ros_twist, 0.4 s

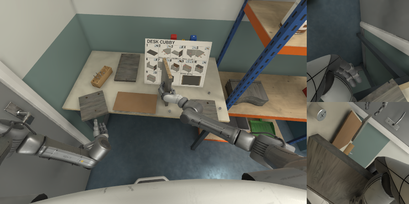R 678 -128 929, 100 8 0, -8 100 0, 11, tips 16 34 134, 26 61 135, 10 61 135, -11 61 132. L 522 298 806, 95 30 0, 0 0 100, 45, tips 14 -20 134, 24 -82 136, 6 -81 135, -11 -82 132. Base. Head -5 56. Camera 125 -6 1586, 56 -5 -83, -9 -100 0

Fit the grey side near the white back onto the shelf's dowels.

right_twist: {linear: {x: 0.000, y: 0.000, z: 0.000}, angular: {x: 0.00, y: 0.00, z: 0.00}}
right_gripper: {position: 0.001}
right_thumb: {thumb_x: 0.002, thumb_y: 0.000, thumb_z: 0.000}
right_index: {index_x: 0.000, index_y: 0.002, index_z: 0.002}
right_middle: {middle_x: 0.000, middle_y: 0.000, middle_z: -0.002}
right_ring: {ring_x: 0.000, ring_y: 0.000, ring_z: 0.000}
left_twist: {linear: {x: 0.049, y: 0.019, z: 0.001}, angular: {x: 0.00, y: 0.00, z: 0.00}}
left_gripper: {position: 0.045}
left_thumb: {thumb_x: 0.000, thumb_y: 0.000, thumb_z: 0.000}
left_index: {index_x: 0.000, index_y: 0.000, index_z: 0.000}
left_middle: {middle_x: 0.000, middle_y: 0.000, middle_z: 0.000}
left_ring: {ring_x: 0.000, ring_y: 0.000, ring_z: 0.000}
cmd_vel: {linear: {x: 0.000, y: 0.000}, angular: {z: 0.000}}
head: {pan: 0.00, tilt: 0.00}
